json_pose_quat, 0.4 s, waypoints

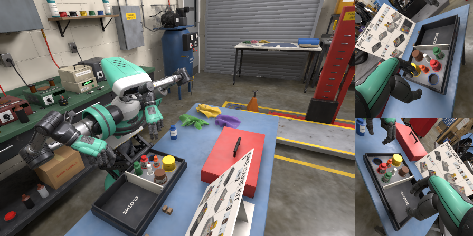R 450 -413 196, 1 0 -100, 77 64 1, 34, tips 15 22 125, 24 72 126, 7 71 125, -10 40 66, -21 39 60. L 443 -131 156, 1 2 -100, -79 61 1, 39, tips 15 -20 124, 24 -74 125, 6 -74 126, -10 -40 66, -22 -39 60. Base. Camera 986 -666 663, -51 70 -49, 82 57 -5
{"right": {"position": [0.450, -0.413, 0.196], "rotation": [0.002, 0.423, 0.906, 0.002], "gripper": 0.034, "thumb": [0.015, 0.022, 0.125], "index": [0.024, 0.072, 0.126], "middle": [0.007, 0.071, 0.125], "ring": [-0.010, 0.040, 0.066], "little": [-0.021, 0.039, 0.060]}, "left": {"position": [0.443, -0.131, 0.156], "rotation": [0.008, -0.440, 0.898, 0.010], "gripper": 0.039, "thumb": [0.015, -0.020, 0.124], "index": [0.024, -0.074, 0.125], "middle": [0.006, -0.074, 0.126], "ring": [-0.010, -0.040, 0.066], "little": [-0.022, -0.039, 0.060]}, "base": [0.000, 0.000, 0.000]}

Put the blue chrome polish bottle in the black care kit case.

{"right": {"ring": [-0.010, 0.040, 0.065], "little": [-0.021, 0.039, 0.059]}, "left": {"position": [0.421, 0.018, 0.158], "rotation": [0.002, -0.366, 0.931, 0.003], "ring": [-0.010, -0.040, 0.065]}}
